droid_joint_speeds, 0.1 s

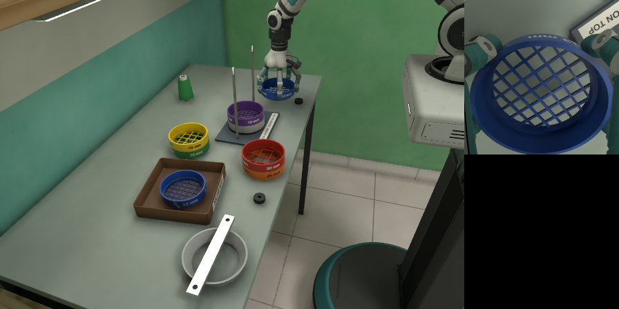R joints 29 46 96 0 38 -28, 553 -278 88, 1 0 -100, 100 -3 1, 123, tips 0 -70 148, 66 -22 147, 41 56 147, -41 56 147, -66 -22 147. Torso joints 866. Camera 317 868 671, 29 -74 -61, -95 -32 -6

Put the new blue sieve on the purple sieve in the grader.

[-0.24, -0.47, 0.68, 0.00, -0.21, 0.24, 0.32, 0.000, 0.000, 0.000, 0.000, 0.000, 0.000, 0.000, 0.000, 0.000, 0.000, 0.000, 0.000, 0.000, 0.000, 0.000, 0.000]
